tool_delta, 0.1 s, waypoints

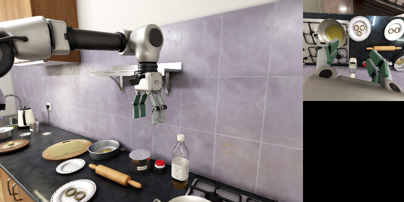R -12 136 510, 0 100 0, -67 0 74, 85. Camera 1426, 0 16 99, 100 1 0

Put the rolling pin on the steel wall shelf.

R501566533502501520501
